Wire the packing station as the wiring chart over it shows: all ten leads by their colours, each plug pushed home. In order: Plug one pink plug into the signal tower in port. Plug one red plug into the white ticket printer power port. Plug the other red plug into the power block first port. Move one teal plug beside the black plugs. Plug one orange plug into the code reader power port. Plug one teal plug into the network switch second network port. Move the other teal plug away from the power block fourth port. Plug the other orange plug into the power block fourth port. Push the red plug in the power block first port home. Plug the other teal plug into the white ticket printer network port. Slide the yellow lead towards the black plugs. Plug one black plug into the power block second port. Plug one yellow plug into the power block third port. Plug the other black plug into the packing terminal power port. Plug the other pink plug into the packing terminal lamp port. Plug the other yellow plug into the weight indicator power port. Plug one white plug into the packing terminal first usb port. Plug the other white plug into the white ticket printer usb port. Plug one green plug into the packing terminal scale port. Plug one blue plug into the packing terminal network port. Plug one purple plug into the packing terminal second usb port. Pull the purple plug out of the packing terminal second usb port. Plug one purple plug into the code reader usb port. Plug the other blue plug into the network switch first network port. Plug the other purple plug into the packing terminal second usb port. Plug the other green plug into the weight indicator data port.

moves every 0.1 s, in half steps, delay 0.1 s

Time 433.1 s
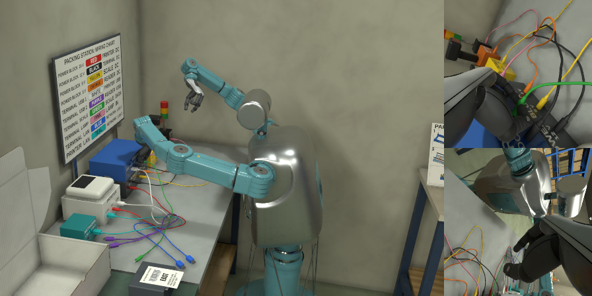C523 R472669758462582457574500433015t515526624i515568625m506544574e528665791 L421716706467594490475481405000t522464606i519444609m507455563e468676632

L504490499t500502500i500498500
L508476498t500502500i500498500
L512454497t499506501i499493499m500501502
L516442497t497509500i498490499m500501505
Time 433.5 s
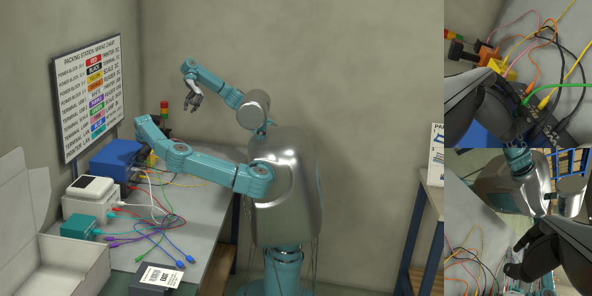C523 R471669758462582457574500433015t515526624i515568625m506544574e527665791 L421714706467594490475481405003t522466606i519441609m507455563e468674631

L528446496t496506500m500502507
L542458495m500501507
L557476490i500499500m500500506
L570492485t499500500e496482446
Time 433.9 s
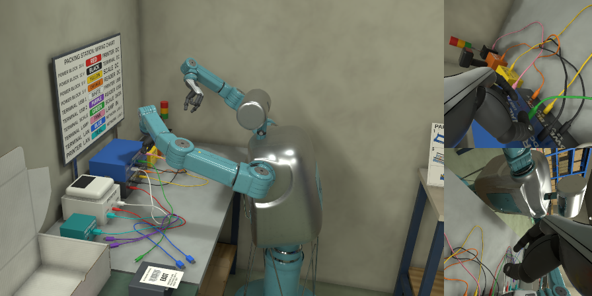C523 R471669758462582457574500433015t515526624i515568625m506544574e528665791 L429702705467594490475481405014t518474606i517432608m507457571e469668626

L576500481m500500503e498482445
L574500482e500484455
L559500487e501492467
L539502491e500494484
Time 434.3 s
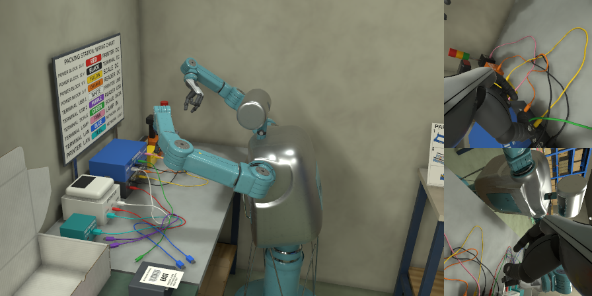C523 R471669758462582457574500433015t515526624i515568625m506544574e528664791 L443702702466594490476481405014t518474606i517432608m507457574e469665617

L520502496
hold
hold
hold
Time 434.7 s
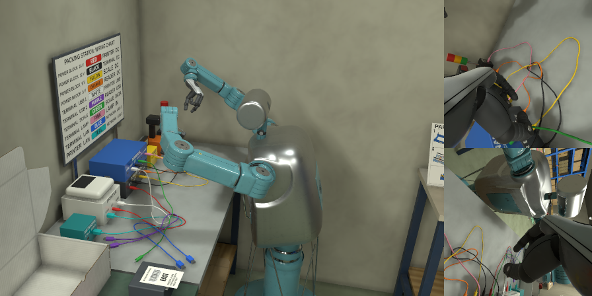C523 R471669758462582457574500433015t515526624i515568625m506544574e528665791 L448702700467594490476481405014t517474606i517432608m507457574e469664615

Lt500501501i500499502
Lt500506509i498492510
Lt500519517i497478517
Lt499530516i498470513
Lt498531507i500476505
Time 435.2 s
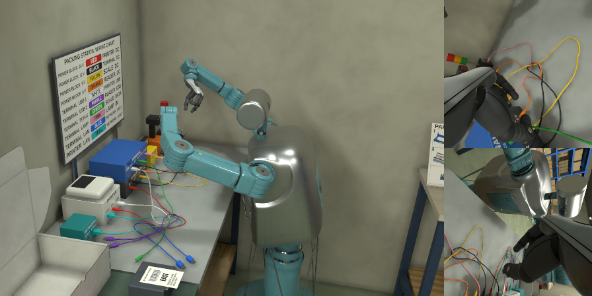C523 R471669758462582457574500433015t515526624i515568625m506544574e528664791 L448702700467594490475481405027t518481616i515421620m507457574e469664615

Lt498519500i501487499
Lt499509498i501494498
hold
hold
